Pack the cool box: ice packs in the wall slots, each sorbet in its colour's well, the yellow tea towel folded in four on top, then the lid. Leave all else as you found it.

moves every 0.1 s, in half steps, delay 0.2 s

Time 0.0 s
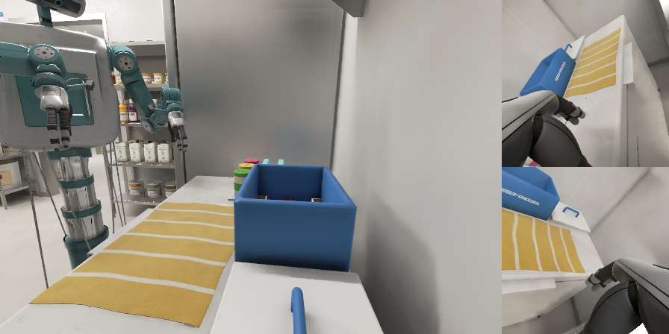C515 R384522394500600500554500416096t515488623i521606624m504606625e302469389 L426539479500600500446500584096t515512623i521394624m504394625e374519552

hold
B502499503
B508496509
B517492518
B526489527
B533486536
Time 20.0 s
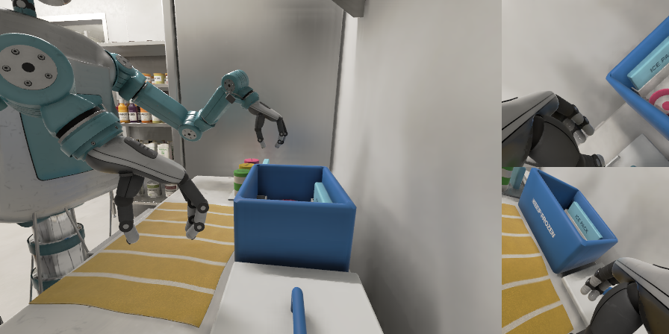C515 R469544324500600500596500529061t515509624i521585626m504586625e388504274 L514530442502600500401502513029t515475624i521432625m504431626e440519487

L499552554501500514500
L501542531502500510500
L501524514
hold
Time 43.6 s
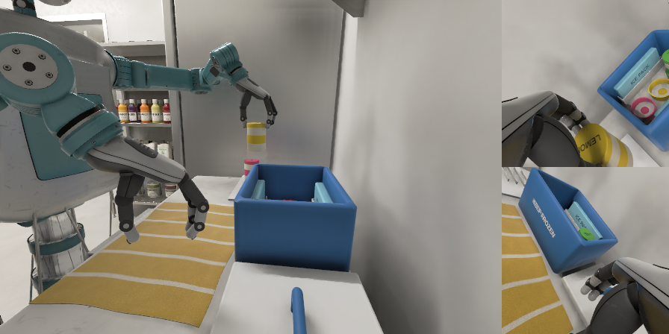C515 R469544324500600500596500529061t515509624i521585626m504586625e388505274 L506514426499600500403499522052t515487624i521420625m504420625e452476495

L536500396500504498500
L536500396
L536500394500502498500e526492395
L538504396500502498500e518490390
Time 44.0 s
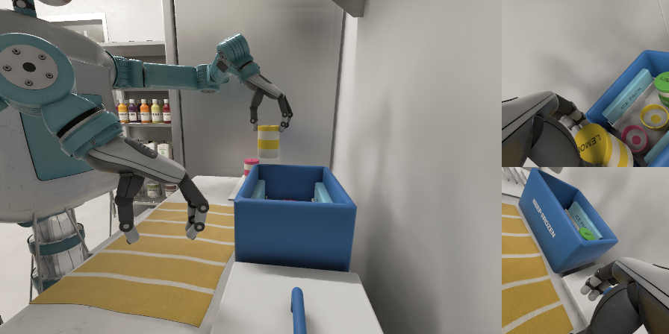C515 R469544324500600500596500529061t515509624i521585626m504586625e388504274 L514514404499600500403499524052t515487624i521420625m504420625e461476473

L538516402500504498500e509498395
L532534414
L520566446500502498500
L509590479500502498500
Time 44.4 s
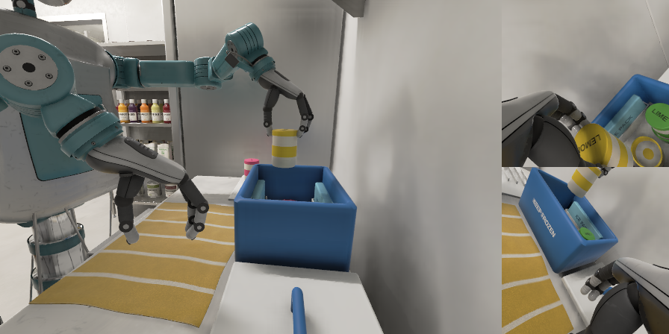C515 R469544324500600500596500529061t515509624i521585626m504586625e388505274 L522517382499600501404499526052t515487624i521420625m504420625e463476450

L504584499
L502562501498502499500
L500532500
hold
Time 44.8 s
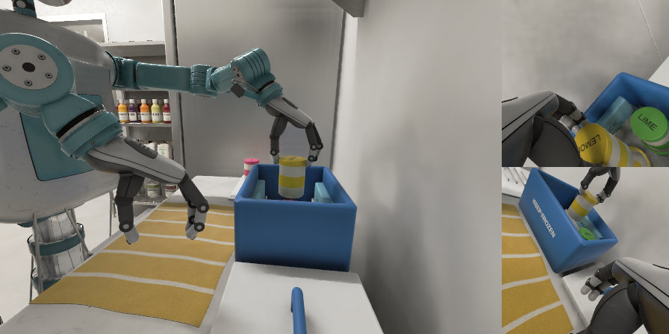C515 R470544324500600500596500529061t515509624i521585626m504586625e388505274 L524533377500600501404499527052t515487624i521420625m504420625e462485447

hold
hold
hold
L498518500
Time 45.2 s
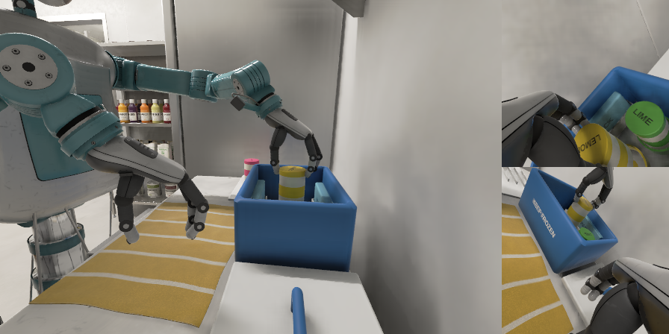C515 R469544324500600500596500529061t515509624i521585626m504586625e388505274 L524536377500600500404500528052t515487624i521420625m504420625e462485447

L498536499502500500500
L498542499
L500536498
L500530500
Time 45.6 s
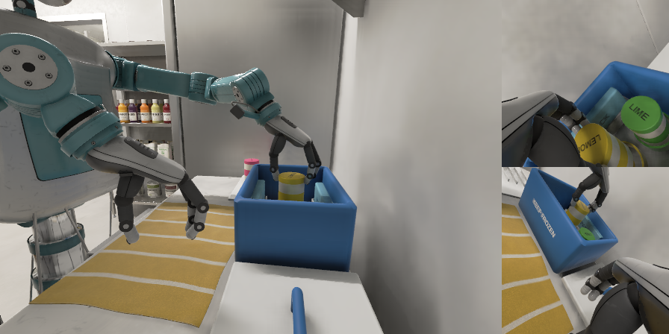C515 R470544324500600500596500529061t515509624i521585626m504586625e388505274 L523542377500600501404500528052t515487624i521420625m504420625e462489446

L498528500e497508497
L498526500e499506496
L500524500
L500516500
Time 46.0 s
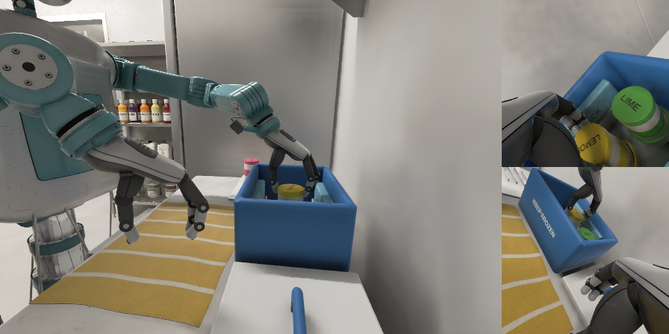C515 R469544324500600500596500529061t515509624i521585626m504586625e388504274 L523548377500600501404500528052t515487624i521420625m504420625e461491445

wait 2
L500500500
Lt501484498i500510499m500506499
L500500500500498500500t500495500i500503500m500502500
L500500500500496500500t500501500i500499500m500499500
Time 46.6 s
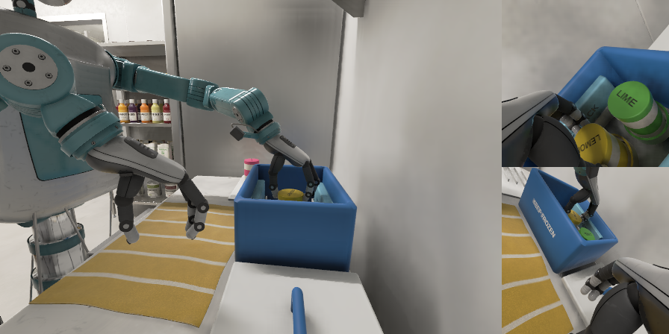C515 R469544324500600500596500529061t515509624i521585626m504586625e388504274 L523550377500600501404500528052t515487624i521420625m504420625e461492445

L500500500500494500500t500501500i500499500m500499500
L500494500500494500500t500501500i500498500m500498500
L500470500t500502500i500498500m500498500
L498440500500498500500t500505500i500494500m500494500
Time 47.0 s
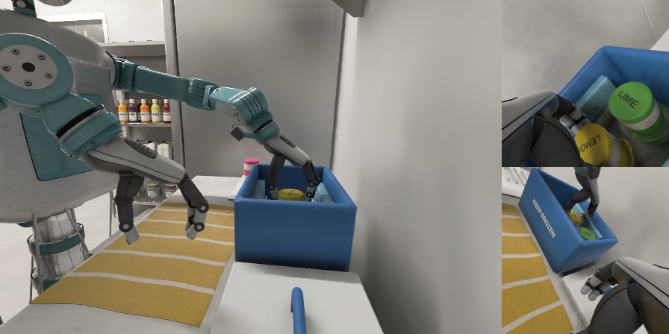C515 R469544324500600500596500529061t515509624i521585626m504586625e388505274 L523550377500600501403500524057t515490624i522418625m504419626e461492445

L496416509t500507500i500493500m500493500
L496408524500496500500t500505500
L487432557e508464566
L477466590500498502500e502476600
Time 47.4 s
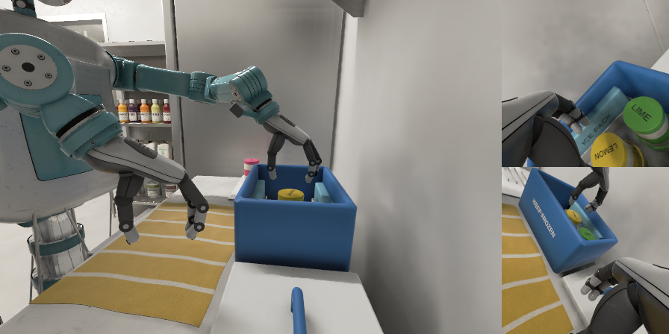C515 R469544324500600500596500529061t515509624i521585626m504586625e388504274 L523534379501600500403500522069t515495625i522411625m504412626e463485449

L473490608500496502500
L471500610
L471502610500498502500
L469502610500498502500
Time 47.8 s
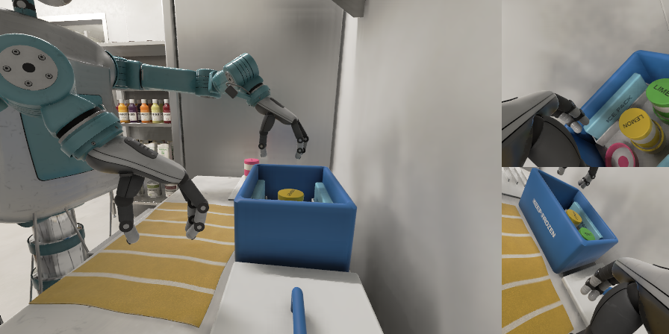C515 R469544324500600500596500529061t515509624i521585626m504586625e388505274 L517529400501600500402501520070t515496625i522411625m504411625e461482472

L470502612500496502500
L472504612e452492596
L471502610500498502500e444488592
L471500608500498502500e438490585
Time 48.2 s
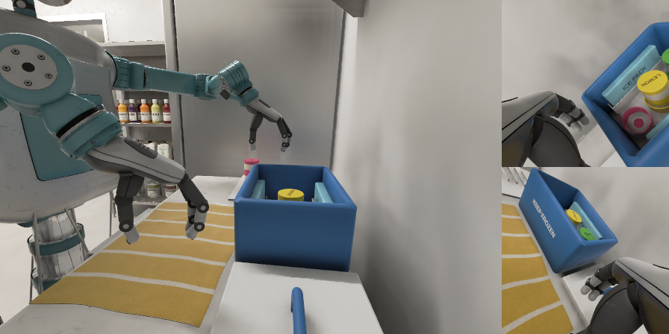C515 R469544324500600500596500529061t515509624i521585626m504586625e388505274 L511529424500600500402500518070t515496625i522411625m504411625e452482494

L471502610500496502500e431492581
L471502610e427488573
L471502610500498502500
L473508608500496500500
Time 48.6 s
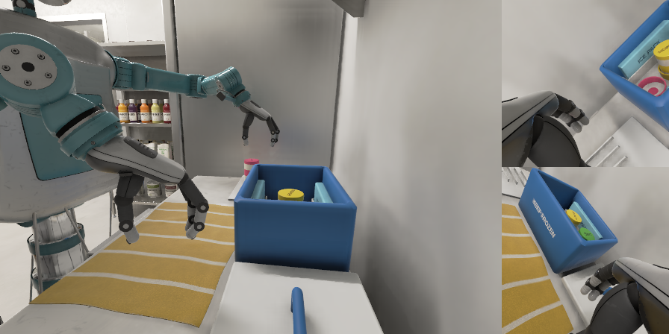C515 R469544324500600500596500529061t515509624i521585626m504586625e388504274 L505529448500600500401500516070t515496625i522411625m504411625e438480511

L479528600500496500500
L487548590
L495552565500498502500
L499546539
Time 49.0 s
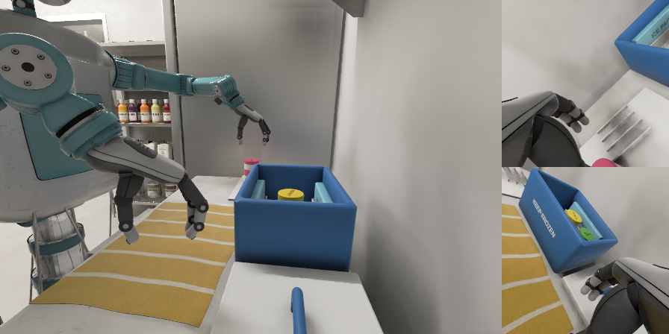C515 R469544324500600500596500529061t515509624i521585626m504586625e388504274 L500535469500600500401500514070t515496625i522411625m504411625e422478522

L500528516500498500500
hold
hold
hold
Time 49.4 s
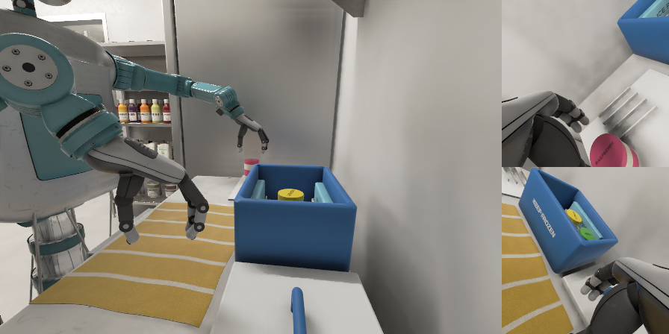C515 R469544324500600500596500529061t515509624i521585626m504586625e388504274 L500541475500600500401500513070t515496625i522411625m504411625e420478523

L502522500
L502544500
L500552500
L500546500
L500528498500500498500
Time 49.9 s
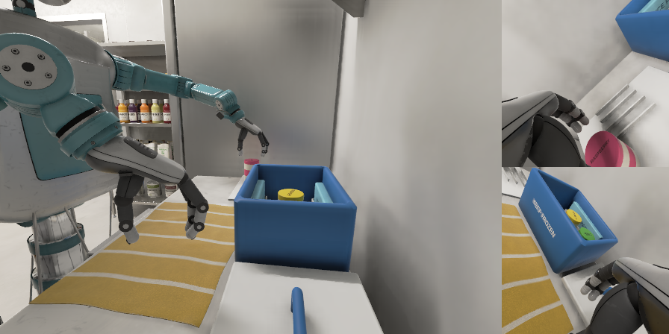C515 R469544324500600500596500529061t515509624i521585626m504586625e388504274 L500547474500600500401500513070t515496625i522411625m504411625e422480522

hold
hold
hold
Lt500495500i499506500m500505500
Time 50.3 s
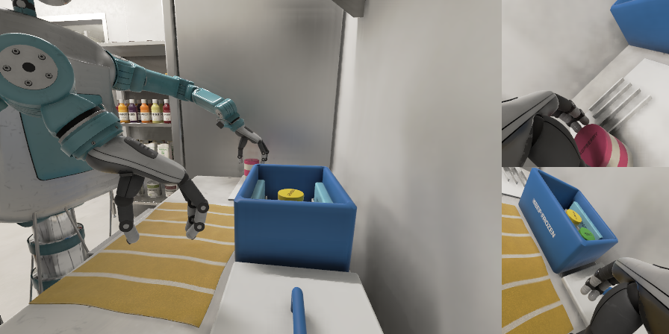C515 R469544324500600500596500529061t515509624i521585626m504586625e388504274 L500552474500600500401500513070t515496625i522411625m504411625e422481522

hold
Li500506500m500505500
Lt500496500i500505500m500505500
Lt500496500i500505500m500505500
Lt500496500i500505500m500505500
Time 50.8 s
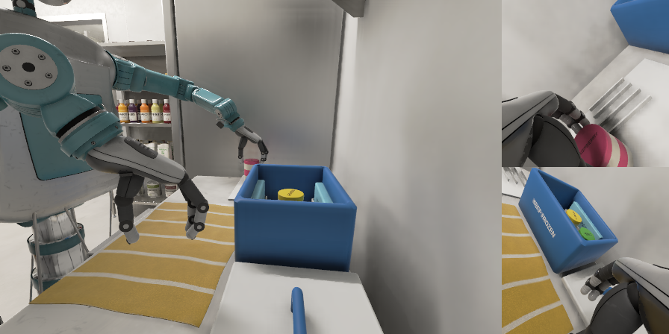C515 R469544324500600500596500529061t515509624i521585626m504586625e388504274 L500552474500600500401500513060t515492625i521417625m504416626e422481522

Lt500501500i500500501m500505500
Lt500496500i500503500m500501500
Lt501488499i500507499m500503499
Lt501479497i500512498m500505498
L500486500t501479497i500512498m500506498
L500458500t501478497i499514498m501508498
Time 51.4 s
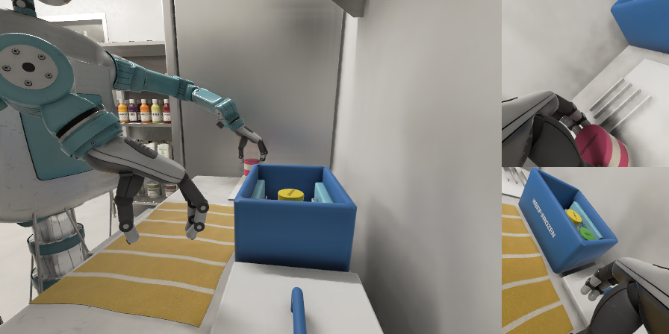C515 R469544324500600500596500529061t515509624i521585626m504586625e388504274 L500552474500600500401500513053t515489624i521421625m504421626e422481522

L500426500t501479497
L500402500
L501390498
L502388493
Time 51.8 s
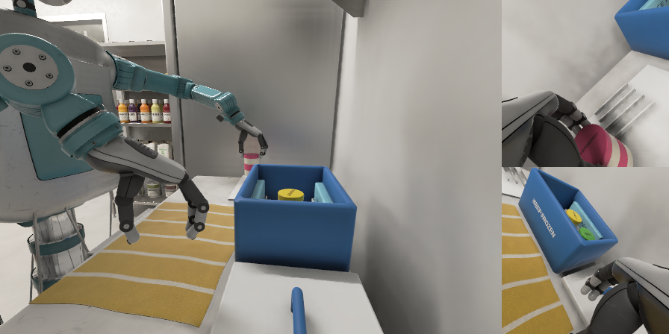C515 R469544324500600500596500529061t515509624i521585626m504586625e388504274 L500541474500600500401500513052t515488624i521421625m504421625e420478523

L508398475
L518418446e550490475
L528446421e571492460
L534474403
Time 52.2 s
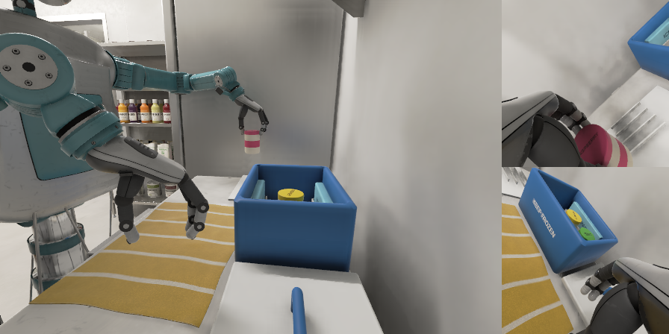C515 R469544324500600500596500529061t515509624i521585626m504586625e388504274 L501519471501600500401501513052t515488624i521421625m504421625e424475521

L534494397
L534500395
L534500395
L536500394
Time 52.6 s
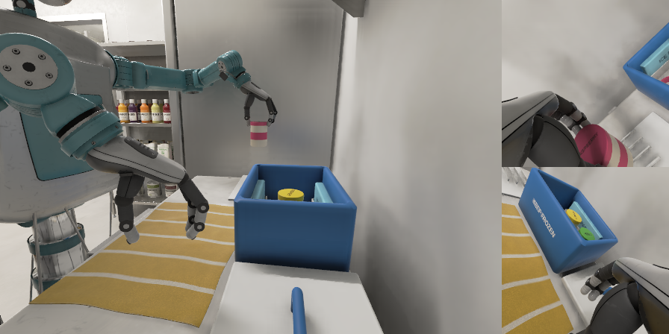C515 R470544324500600500596500529061t515509624i521585626m504586625e388504274 L508514450500600500401500513052t515488624i521421625m504421625e441476508

L536500394e562498415
L534500395e556494410
L534498395e549494406
L536500394
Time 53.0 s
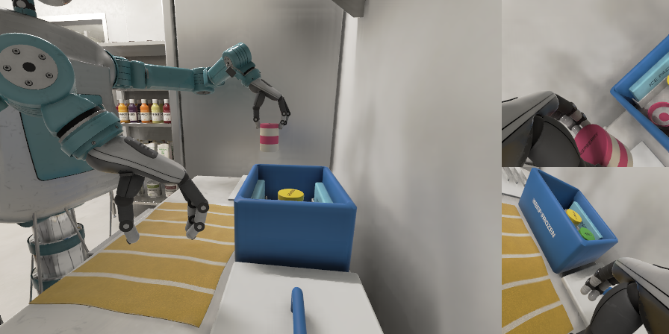C515 R470544324500600500596500529061t515509624i521585626m504586625e388505274 L516514427500600500401500513052t515488624i521421625m504421625e455476490

L535506399
L532522404
L526548428
L514580464
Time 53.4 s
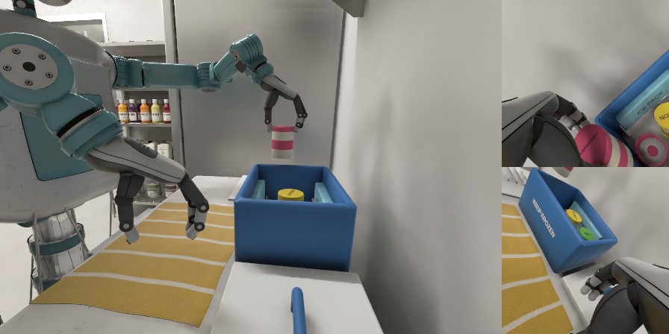C515 R469544324500600500596500529061t515509624i521585626m504586625e388504274 L524516405500600500401500513052t515488624i521421625m504421625e462476468

L504590493e498540492
L500574502e496530501
L500544502
L500520500
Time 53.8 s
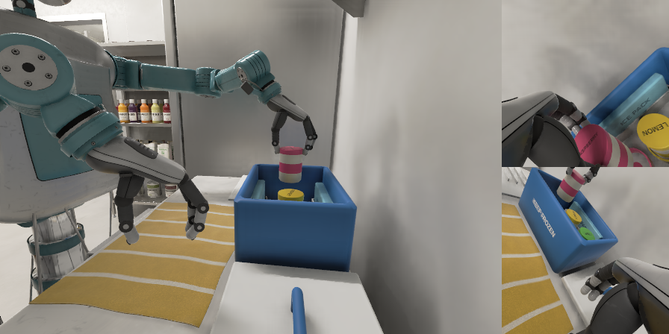C515 R470544324500600500596500529061t515509624i521585626m504586625e388504274 L526532397500600500401500513052t515488624i521421625m504421625e462484463

L500504500
hold
hold
hold
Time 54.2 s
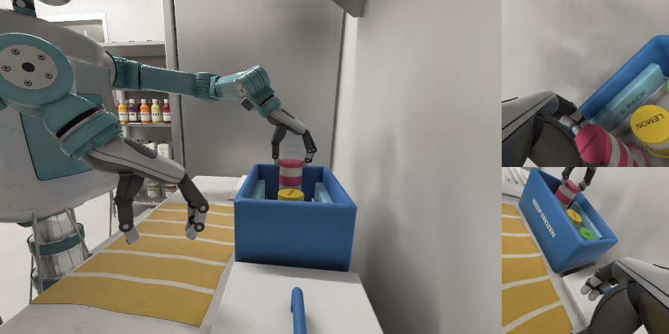C515 R469544324500600500596500529061t515509624i521585626m504586625e388504274 L526536397500600500401500513052t515488624i521421625m504421625e462485463

L500518500
L500536498
L500542498
L500536500498500500500
L498532500
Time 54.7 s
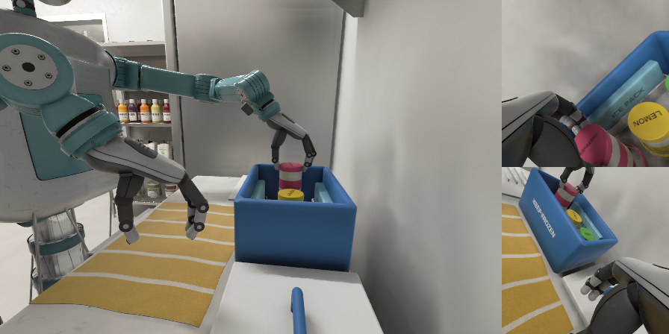C515 R469544324500600500596500529061t515509624i521585626m504586625e388504274 L526541397500600500401500513052t515488624i521421625m504421625e462488462

L500528500
L500526500
L500524500
L500514500
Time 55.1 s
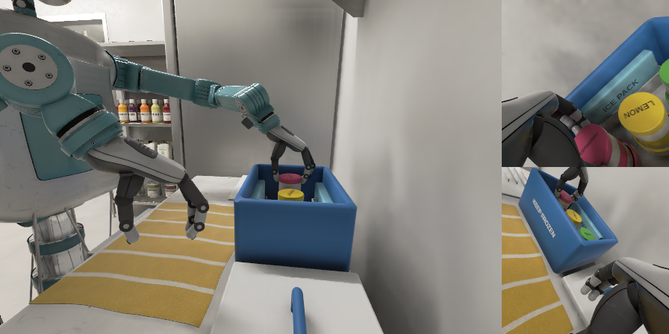C515 R469544324500600500596500529061t515509624i521585626m504586625e388504274 L526548397500600499401500513052t515488624i521421625m504421625e461492462

hold
hold
L500500500500502500500t501489499i500507499m500504499
L500500500500504500500t500501500i500501500m500501500
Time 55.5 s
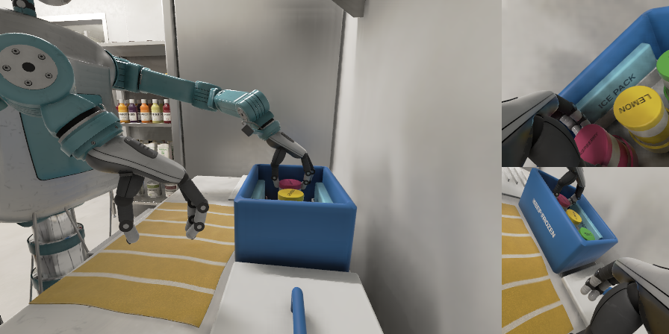C515 R469544324500600500596500529061t515509624i521585626m504586625e388504274 L526550397500600499401500513052t515488624i521421625m504421625e461493461

L498500500500506500500i500499500m500499500
L498494500500506500500t500501500i500498500m500498500
L500472500500510500500t500501500i500498500m500497500
L500446500500516500500t500502500i500497500m500497500e506466517
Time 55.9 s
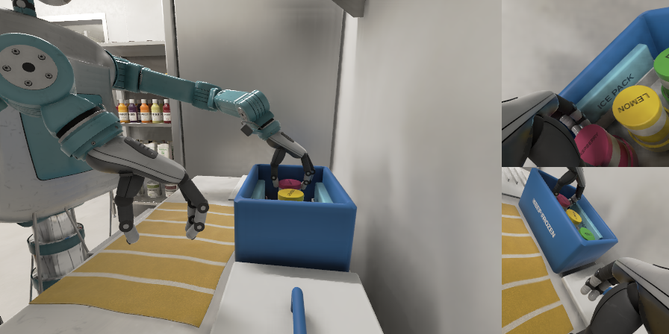C515 R469544324500600500596500529061t515509624i521585626m504586625e388504274 L526550397500600499401500517056t515490624i522419625m504419625e461493462

L499422502502524500500t500503500i500495500m500495500
L490410500500530500500
L462426503500532502500
R500500502 L431454505500534502500
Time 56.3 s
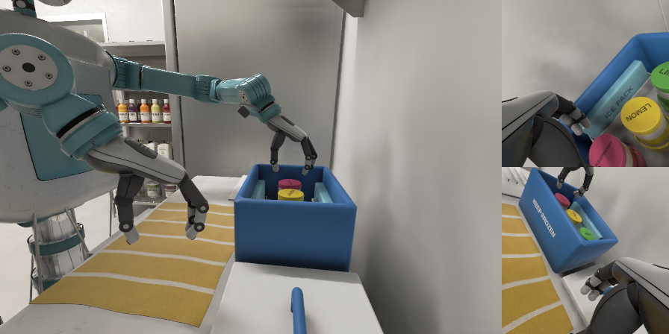C515 R469544324500600500596500529061t515509624i521585626m504586625e388504274 L525535397501600499406501533063t515493624i522415625m504415625e462485467

R500502508500492500500 L411480505500534500500
R502502516498482500500 L399498508500532502500e480498562
R504504526500474500500 L393506508500530502500e479496559
R506504532500468500500 L394508505500530502500e479502550
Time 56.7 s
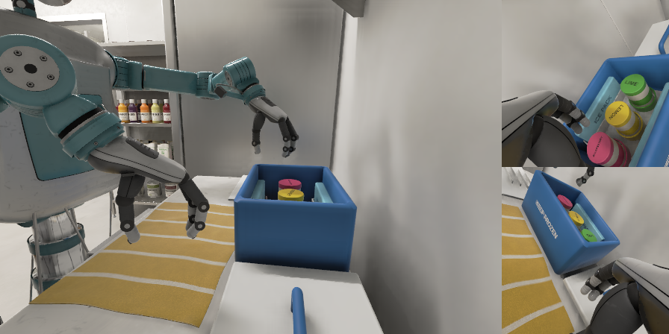C515 R470544326500600500594500535061t515509624i521585626m504586625e389505275 L508528398501600500417501555064t515493624i522414625m504414625e459483480

R504504534500466500500 L395512499500532502500e482508537
R506504533500464500500 L397516492500534502500e486508526
R506506533500464500500 L403522481500534502500
R506506533500464500500 L410528470500536502500
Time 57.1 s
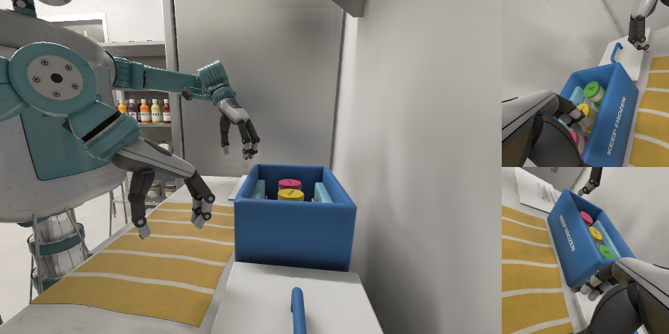C515 R471545333500600500582500557061t515509624i521585626m504586625e393505277 L485530399501600500432501573064t515493624i522414625m504414625e455483489

R506506533500464500500 L415532463500536502500
R508506533500466500500 L418534458500536502500
R509508537500466500500 L417534456500536502500
R512510542500464500500 L417536456500536502500
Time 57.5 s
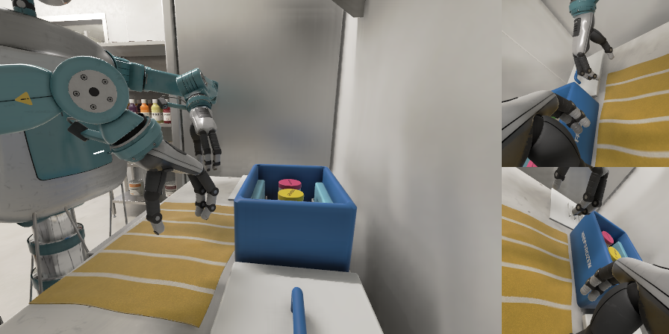C515 R472546340500600500564500577061t515509624i521585626m504586625e399506281 L466537391501600500454500589064t515493624i522414625m504414625e455488486

R516514550500464500500 L417536456499538502500
R519518553500466500500 L419536456498538500500e511520452
R522520554500466500500 L424538457500536500500
R523524552500466500500 L428544460500536500500
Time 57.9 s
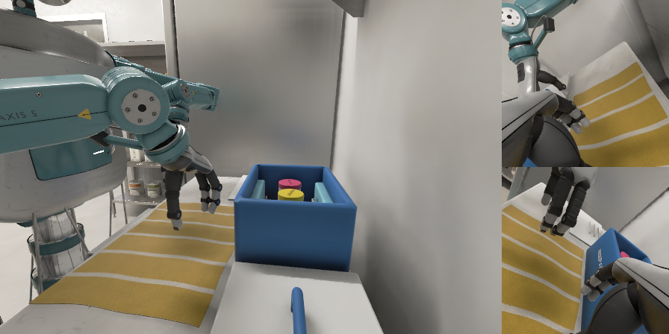C515 R476549350500600500542500591061t515509624i521585626m504586625e408507290 L448545382500600500480500598064t515493624i522414625m504414625e458493477

R523540552500470500500 L442558467499536502500
R523552550500476500500 L456568474500534500500
R520552538500484500500 L470560480500526500500
R514542523500492498500 L483544488498518500500
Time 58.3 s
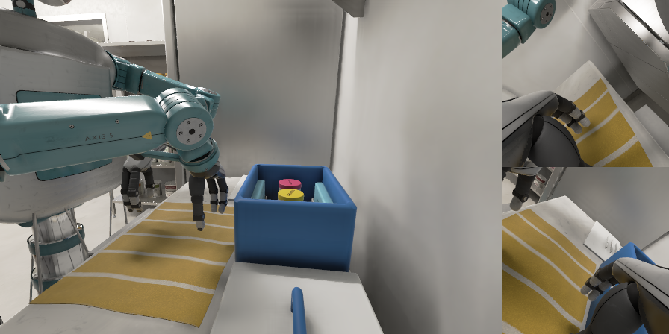C515 R481558361499600500520500598061t515509624i521585626m504586625e417510303 L436557374500600501507499600064t515493624i522414625m504414625e458500467

R507524511500496498500 L492526494498510500500
hold
hold
hold
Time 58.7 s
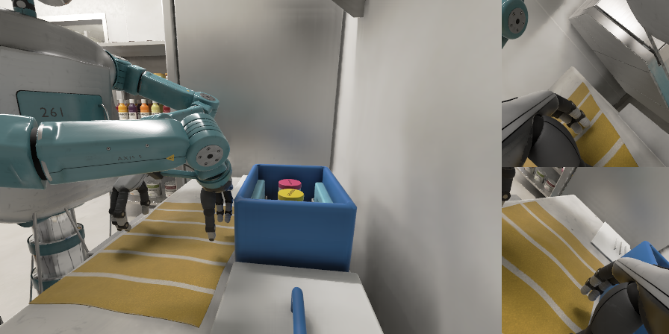C515 R482563365500600500516500599061t515509624i521585626m504586625e419511309 L433563372500600500516500599064t515493624i522414625m504414625e457502465

R500518500 L500518500
R502536500 L500536500
R501542498 L500542500
R501534498 L502536500502498500500
R500522500 L500522500
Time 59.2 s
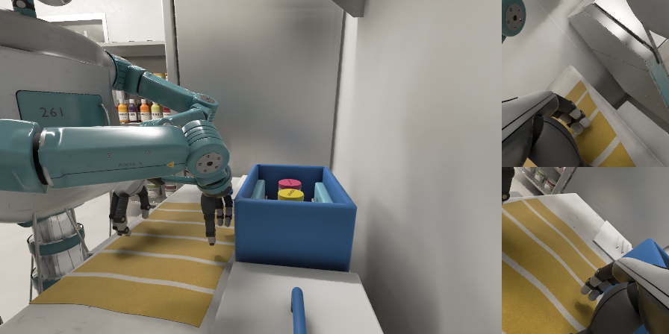C515 R483568365500600500516500599061t515509624i521585626m504586625e419513311 L433568372500600500516500599064t515493624i522414625m504414625e456506464

L500508500500500500500
R500506498500500500500i500501500
hold
Rt500503500i500498500m500497500 Lt500496500i500503500m500502500
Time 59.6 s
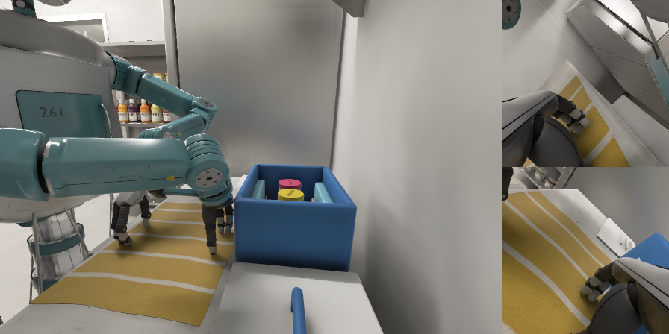C515 R483571365500600500516500599061t515508624i521585626m504585625e418514311 L433571372500600500515500599064t515493624i521414625m504414625e455507464

Rt500505500i500496500m500495500 Lt500494500i500505500m500505500
Ri500496500 Li500505500
Rt500505500i500495500m500495500 Lt500495500i500505500m500505500
Rt500505500i500495500m500495500 Lt500495500i500505500m500505500
